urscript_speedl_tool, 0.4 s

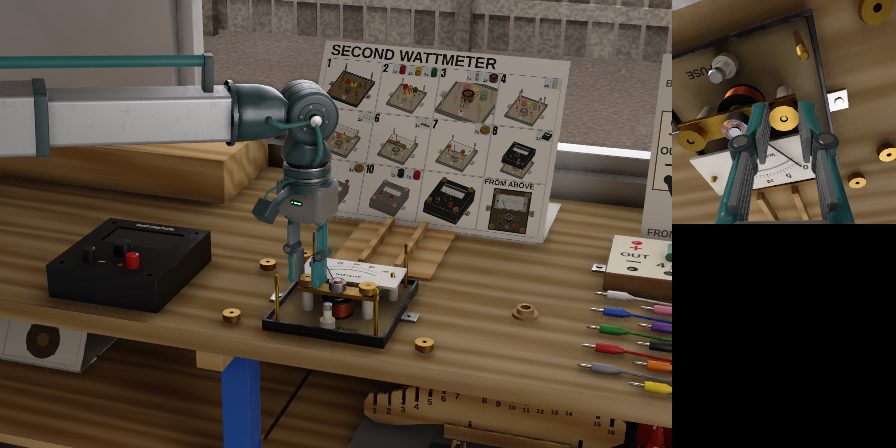R -35 638 1393, 0 100 0, -85 0 53, 23. Base. Camera 702, 0 38 93, 100 -1 0

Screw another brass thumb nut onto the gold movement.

speedl(in_tool([0.000, 0.000, 0.000, 0.00, 0.00, 0.00]), a=5)
rq_move(154)
set_base([0.000, 0.000, 0.000])
